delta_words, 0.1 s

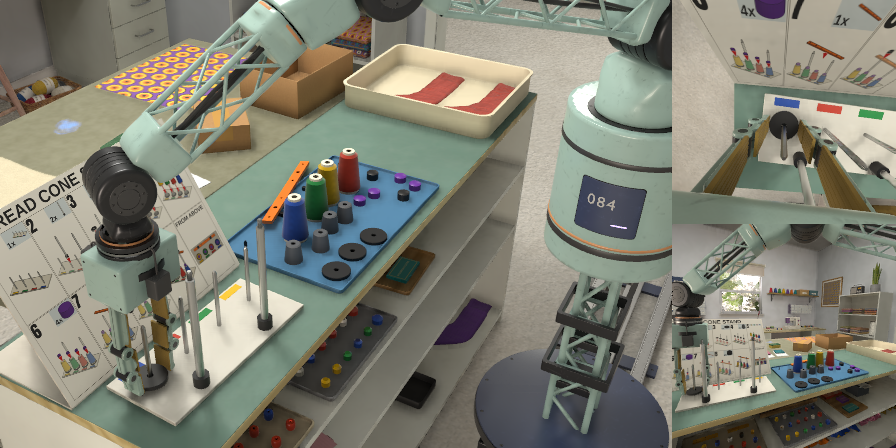R -295 888 949, 0 100 0, 54 0 84, 57. Base. Camera 931, 0 54 84, 100 -1 0

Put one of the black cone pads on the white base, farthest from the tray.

R down 6 tipaway 0 close 6 B500500500
